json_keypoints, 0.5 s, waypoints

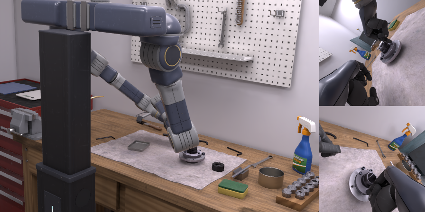R 448 -85 64, 1 1 -100, 68 -73 0, 0, tips 21 44 80, 18 44 123, 6 43 74, -10 40 66, -22 39 60. L 570 21 57, 31 -41 -86, 9 91 -41, 8, tips 17 -31 106, 18 -64 107, 7 -44 74, -10 -40 66, -21 -39 59. Base. Camera -932 -956 677, 78 57 -26, 60 -80 4
{"right": {"points": [446.8, -86.5, 183.7, 441.1, -77.8, 63.8, 454.7, -92.5, 63.7], "thumb": [21.2, 43.8, 80.3], "index": [17.8, 44.0, 123.2], "middle": [6.0, 43.4, 74.4], "ring": [-10.0, 39.7, 66.4], "little": [-22.0, 38.9, 60.0]}, "left": {"points": [533.0, 70.3, 160.2, 571.0, 33.4, 51.6, 568.4, 7.7, 63.1], "thumb": [17.1, -30.8, 106.0], "index": [17.8, -64.1, 107.4], "middle": [6.7, -43.9, 74.4], "ring": [-9.6, -39.9, 65.7], "little": [-21.0, -39.1, 59.4]}, "base": [0.0, 0.0, 0.000]}

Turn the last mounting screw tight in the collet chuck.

{"right": {"points": [447.5, -85.6, 189.9, 440.8, -77.4, 70.0, 454.4, -92.1, 69.9], "thumb": [21.2, 44.2, 80.1], "index": [16.2, 56.0, 127.2], "middle": [6.1, 43.2, 74.6], "ring": [-10.0, 39.7, 66.3], "little": [-21.9, 38.9, 59.9]}, "left": {"points": [535.8, 70.8, 158.8, 573.6, 34.0, 50.0, 571.0, 8.2, 61.6], "thumb": [17.2, -30.7, 106.0], "index": [17.8, -64.1, 107.3], "middle": [6.7, -44.0, 74.4], "ring": [-9.7, -39.8, 65.7], "little": [-20.8, -39.1, 59.5]}, "base": [0.1, 0.0, 0.000]}
